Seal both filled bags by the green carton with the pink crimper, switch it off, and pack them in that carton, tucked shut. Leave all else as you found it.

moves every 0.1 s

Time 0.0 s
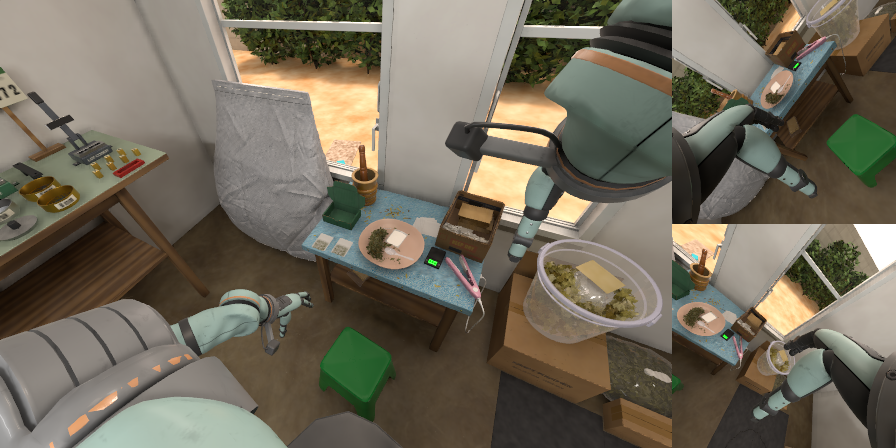C546 R548556301500600500564500577080t513490603i518589604m503590605e593503237 L462663327500600500437500423080t513510603i518411604m503411605e392597265 E539540

R500499498 L500498499
hold
R500501498499501503500
R498505496498502508500
R497508495496503512500e509510499
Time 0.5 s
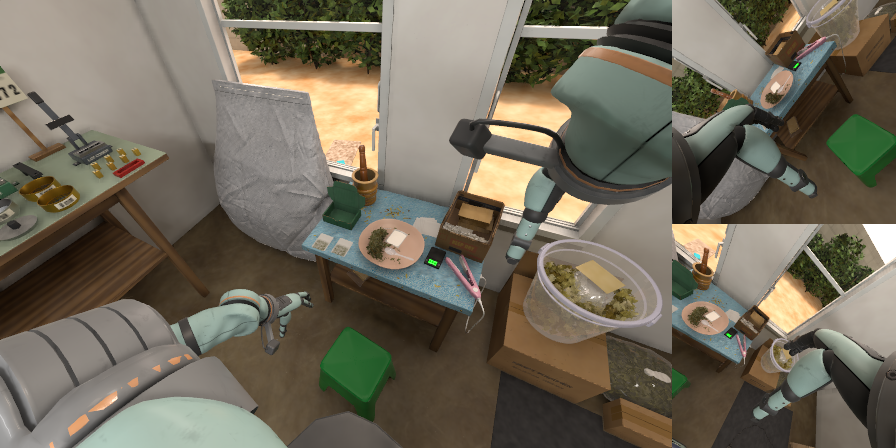C546 R548557300494600498565505576080t513490603i518589604m503590605e595505237 L462663327500600500437500423080t513510603i518411604m503411605e392597265 E539540

R496510494494505517500e512513498
R494512492493508522500e516520498
R492513491491510527500e520524495
R490512490489512532500e522529493
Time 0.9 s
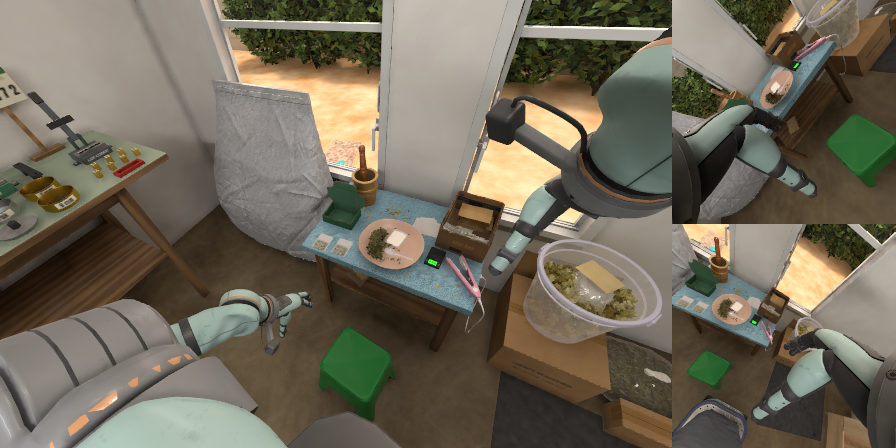C546 R544562298467594491567530568080t513490603i518589604m503590605e601513236 L462663327500600500437500423080t513510603i518411604m503411605e392597265 E539540

R490507490488515536500e523532490
R491502492486518540500e525537486
R493495495484522545500e524540483
R500488499482526548500e524543477
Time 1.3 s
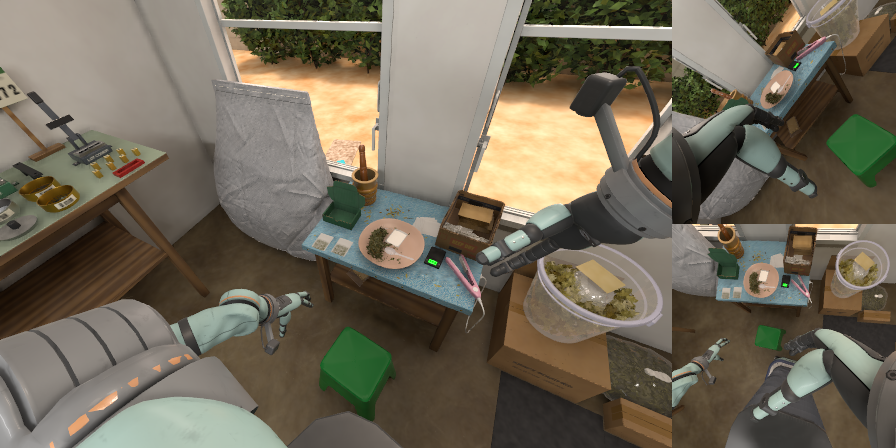C546 R537563294414550493544582538080t513490603i518589604m503590605e611528230 L462663327500600500437500423080t513510603i518411604m503411605e392597265 E539540

R510483503480530550500e522545472
R523479509477533553500e520546466
R540478514474535556500e516546463
R559482517472537557500e512546459 L500499499
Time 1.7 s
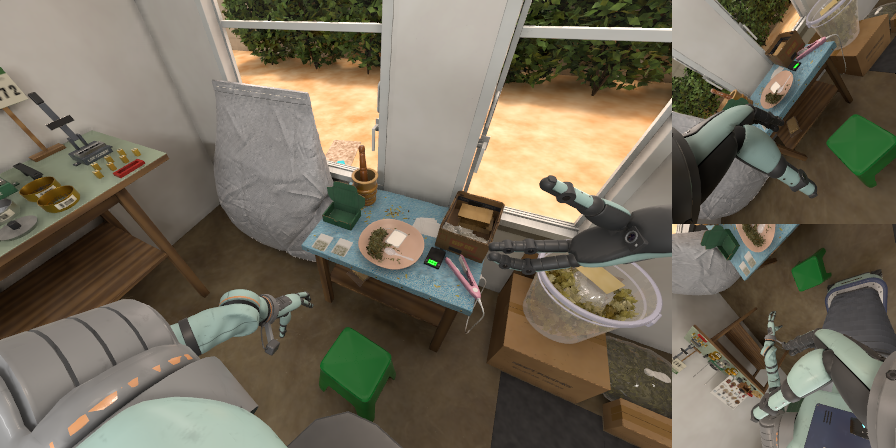C546 R547552300409478536476597498080t513490603i518589604m503590605e620548216 L462663327500600500437500423080t513510603i518411604m503411605e392597265 E539540

R578491518470539559500e508542453
R594505513469540560500e504538450
R609520505469540561500e500533449
R619533497471541560500e496527452
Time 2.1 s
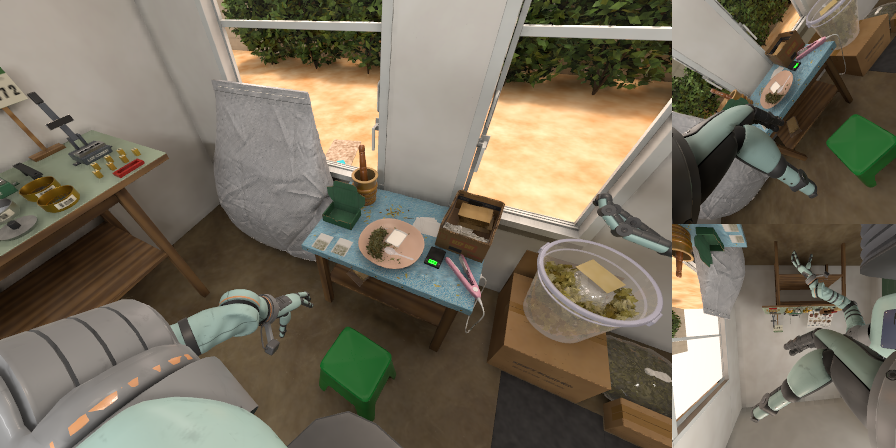C546 R583552308474455586412548498080t513490603i518589604m503590605e622563194 L462663327500600500437500423080t513510603i518411604m503411605e392597265 E539540

R627544490475544555500e494520460
R631550483481547547500e494516473
R633553476483548539500e495513488
R628554469483548531500e497511502
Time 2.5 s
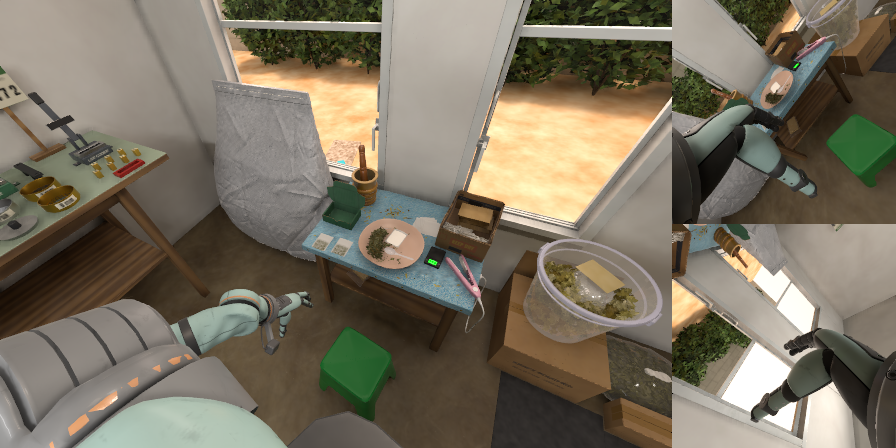C546 R643573302556499583419482555080t513490603i518589604m503590605e620569183 L462663327500600500437500423080t513510603i518411604m503411605e392597266 E539540

R616555461481545526500
R597556453480539526500e498512518
R579551443481535528500e497514519
R559544435484529531500e497512517
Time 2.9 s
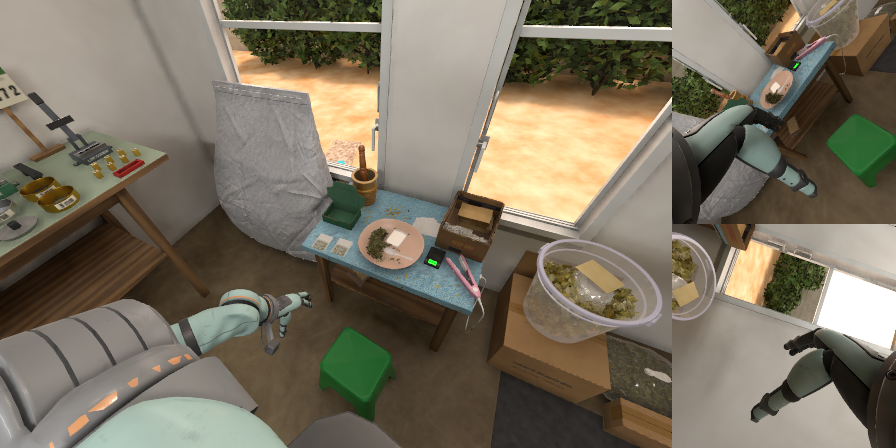C546 R692600281583547529477482596080t513490603i518589604m503590605e619573188 L462663327500600500437500423080t513510603i518411604m503411605e392597265 E539540

R540536432491522533500e497509513
R521529436498516532500e498506508
R506524445503510529500e498505503
R497519455506506525500e498505501
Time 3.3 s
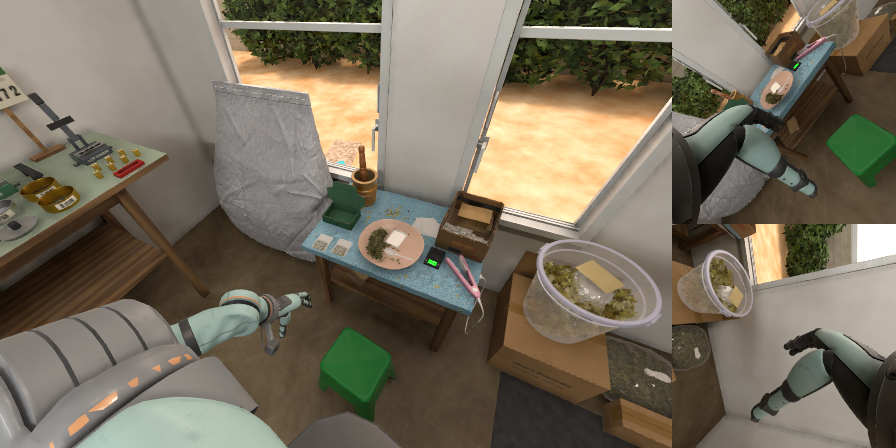C546 R705617252555584502513489599080t513490603i518589604m503590605e618576191 L462663327500600500437500423080t513510603i518411604m503411605e392597265 E539540

R491517465508502521500e499505500
R487515473510500518500e499504499
R485513480510499515500e498504499
R486509484509499512500
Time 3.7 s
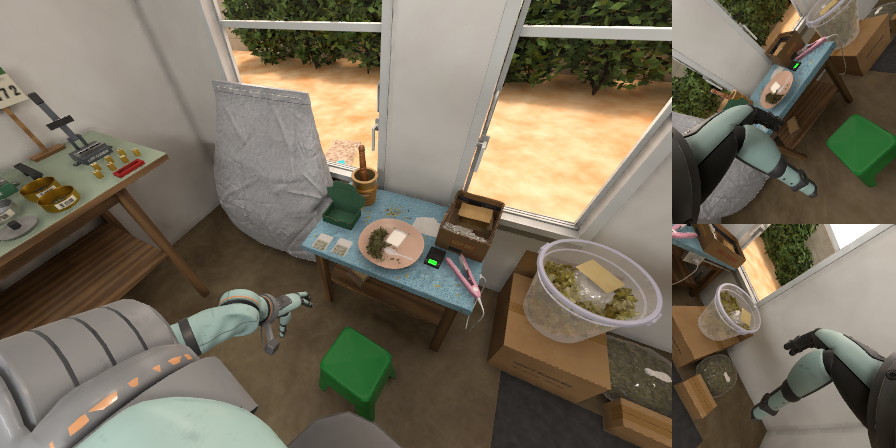C546 R700625238527595514520481596080t513490603i518589604m503590605e617578190 L462663327500600500437500423080t513510603i518411604m503411605e392597266 E539540

R487506488509498509500
R489504491507498506500
R492503494505499504500
R495501497503500503500
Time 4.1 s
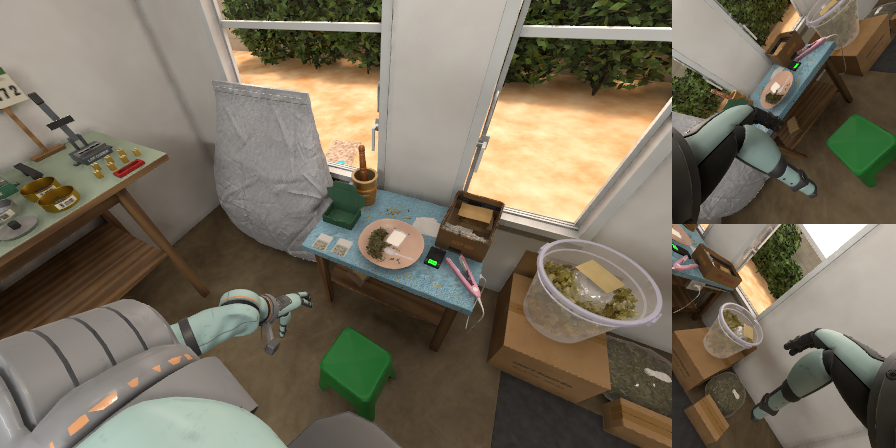C546 R695629233514595527520471593080t513490603i518589604m503590605e617579189 L462663327500600500437500423080t513510603i518411604m503411605e392597266 E539540

R497499499501500501500
hold
hold
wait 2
R499497500
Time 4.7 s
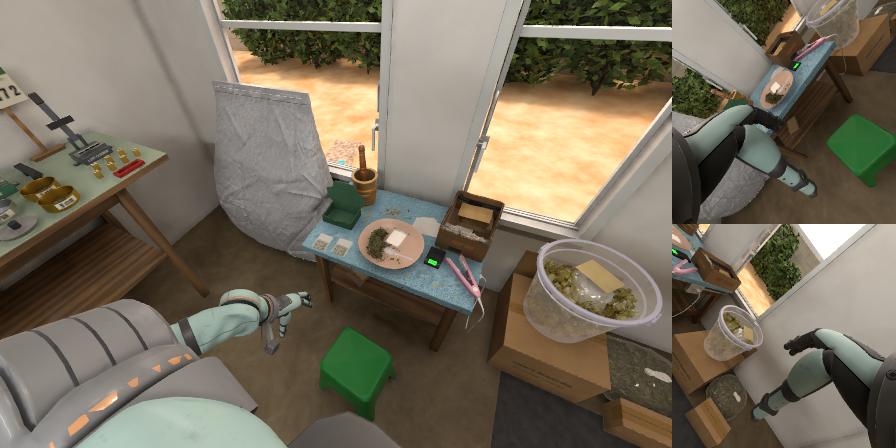C546 R694629233513595528521470593080t513490603i518589604m503590605e617579189 L462663327500600500437500423080t513510603i518411604m503411605e392597266 E539540

R498496500
hold
hold
hold
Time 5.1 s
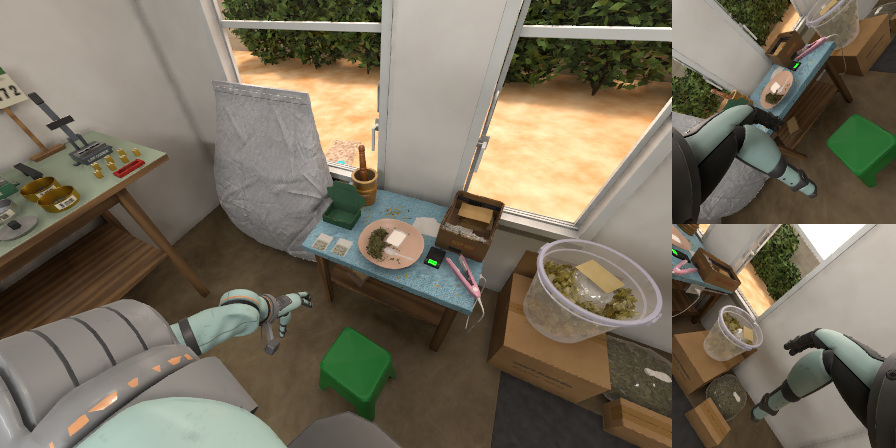C546 R694629233513595528521470593080t513490603i518589604m503590605e616580188 L462663327500600500437500423080t513510603i518411604m503411605e392597266 E539540

L518488498500504500500
L537476496500509500500
L542472495500510500500
L542473495500510500500
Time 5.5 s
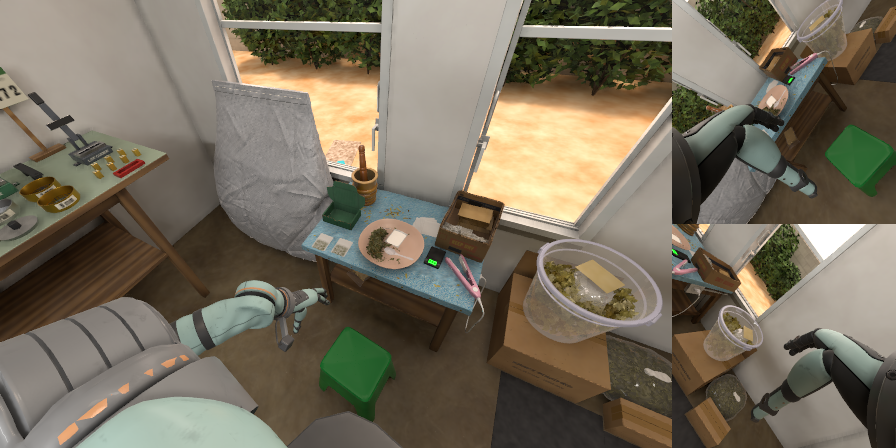C546 R694629233513595528521470593080t513490603i518589604m503590605e616580188 L475655326500600500429500430080t513510603i518411604m503411605e395601272 E539540

L542473495500510499500
L542473495500510499500
L542473495500510500500
L542472495500510500500
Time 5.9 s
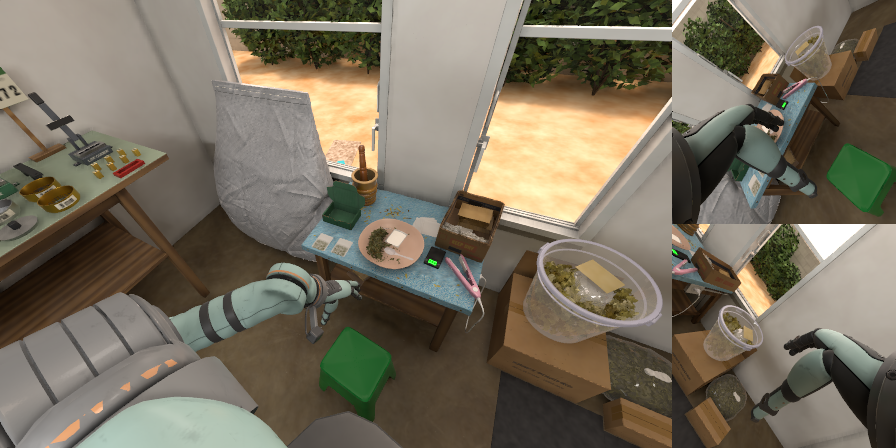C546 R694629233513595528521470593080t513490603i518589604m503590605e616580188 L494643323499600501419500441080t513510603i518411604m503411605e406607286 E539540

L542472495499510499500
L541473495499510499500
L541473495500510499500
L542473496500510499500
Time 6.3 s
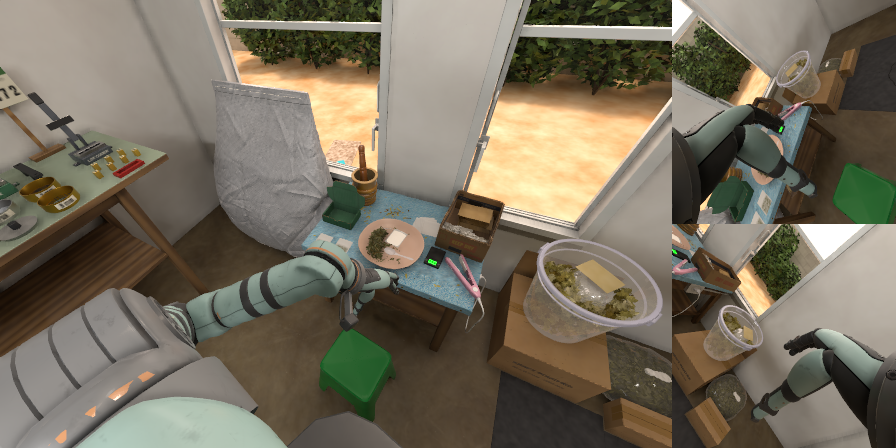C546 R694629233513595528521470593080t513490603i518589604m503590605e616580187 L513632321500600501411500455080t513510603i518411604m503411605e423611301 E539540

L542473495499510500500
L542472495500510500500e549497527
L541472495500510499500
L541472495500510499500
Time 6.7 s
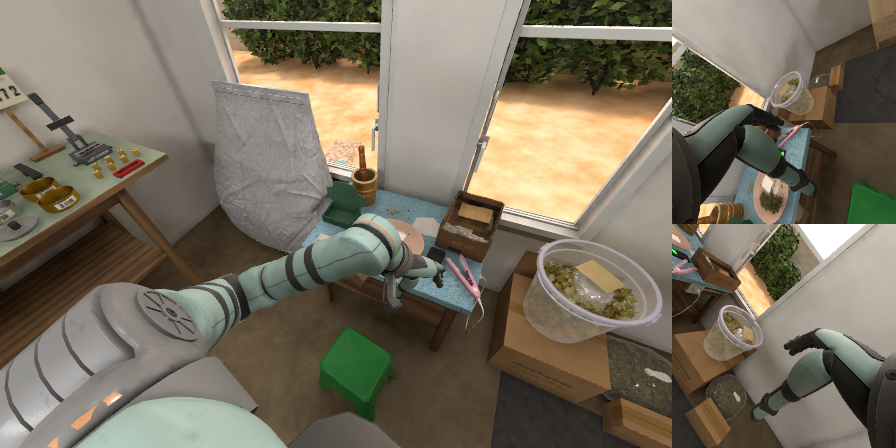C546 R694629233513595528521470593080t513490603i518589604m503590605e616580187 L530622319499600500406500467080t513510603i518411604m503411605e444609314 E539540

L541473495500510499500
L538475495500509499500
L523483497500506499500
hold
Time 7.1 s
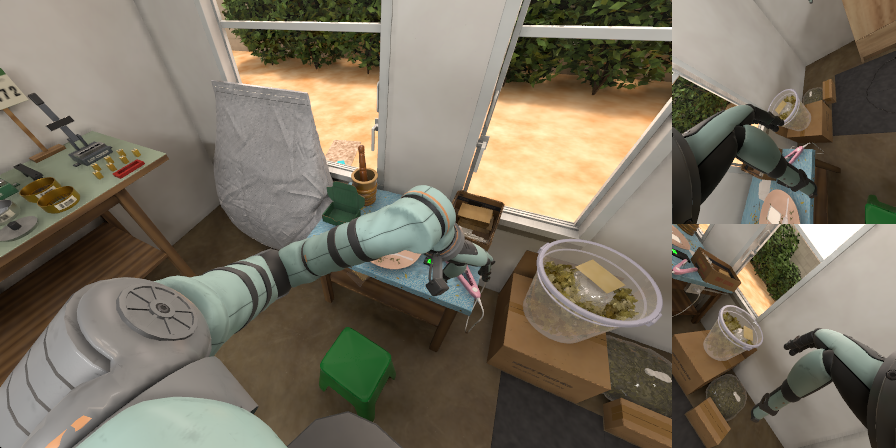C546 R694629233513595528521470593080t513490603i518589604m503590605e616580187 L548611317500600501402500481080t513510603i518411604m503411605e461603321 E539540

hold
hold
hold
hold
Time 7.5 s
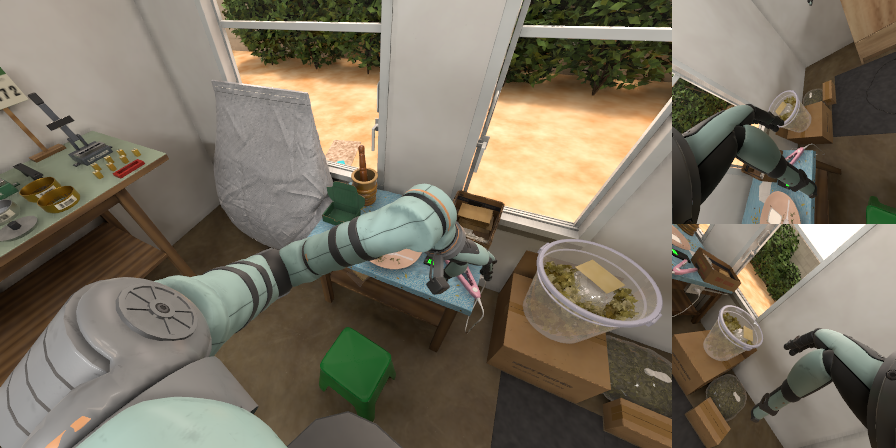C546 R694629233513595528521470593080t513490603i518589604m503590605e616580187 L548610317500600501402500482080t513510603i518411604m503411605e462603321 E539540

hold
L498498500
hold
hold
hold
